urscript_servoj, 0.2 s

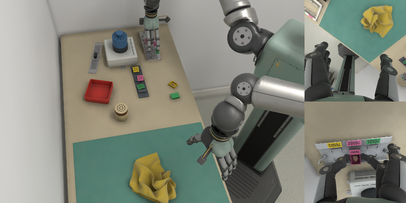R joints 39 130 -101 96 -33 28 11, 28 -727 47, 4 4 -100, 58 81 5, 24, tips 0 -22 145, 23 84 142, 0 20 146, -23 83 143. L joints 131 -3 -109 86 -71 42 -90, 479 -80 274, 0 0 -100, 0 -100 0, 126, tips 0 76 145, 23 -74 147, 0 -74 147, -23 -74 147. Torso joints 679. Base. Camera 909 22 1101, -45 -36 -81, -67 74 4
servoj([0.6885, 2.2771, -1.7575, 1.6720, -0.5828, 0.4900, 0.1986]) # right
rq_move(207) # right
set_thumb([0.000, -0.022, 0.145]) # right
set_index([0.023, 0.084, 0.142]) # right
set_middle([0.000, 0.020, 0.146]) # right
set_ring([-0.023, 0.083, 0.143]) # right
servoj([2.2869, -0.0544, -1.9108, 1.5067, -1.2354, 0.7385, -1.5784]) # left
rq_move(0) # left
set_thumb([0.000, 0.076, 0.145]) # left
set_index([0.023, -0.074, 0.147]) # left
set_middle([0.000, -0.074, 0.147]) # left
set_ring([-0.023, -0.074, 0.147]) # left
set_torso([0.679])
set_base([0.000, 0.000, 0.0000])

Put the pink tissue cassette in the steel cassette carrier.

servoj([0.6878, 2.2749, -1.7570, 1.6693, -0.5843, 0.4920, 0.1993]) # right
rq_move(236) # right
set_thumb([0.000, -0.018, 0.143]) # right
set_index([0.023, 0.084, 0.143]) # right
set_middle([0.000, 0.012, 0.144]) # right
set_ring([-0.023, 0.083, 0.142]) # right
set_base([0.000, 0.000, -0.0002])
